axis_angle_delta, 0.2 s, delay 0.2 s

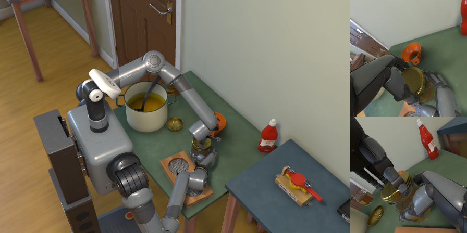R 509 -2 64, 8 94 -33, 99 -12 -8, 83, tips 11 0 124, 28 98 125, 6 100 125, -17 100 121. L 514 1 124, -3 1 -100, -62 -79 1, 82, tips 16 2 124, 28 -96 125, 6 -97 125, -17 -91 121. Base. Camera -177 -966 1644, 32 57 -75, 88 -48 1

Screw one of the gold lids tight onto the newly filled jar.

right position: -0.1 -0.3 0.1; rotation: 0.22 -0.92 0.32 0.2; gripper: 6.8; thumb: 0.5 4.6 -0.5; index: -0.2 -2.8 0.1; middle: 0.0 -1.4 0.0; ring: 0.0 -0.7 0.1
left position: 0.0 0.2 -0.1; rotation: -0.02 0.01 -1.00 40.1; gripper: 6.7; thumb: 0.3 -4.8 -0.5; index: -0.2 2.9 0.0; middle: 0.0 1.4 0.0; ring: 0.0 -0.1 0.0
base: 0.0 0.0 0.0
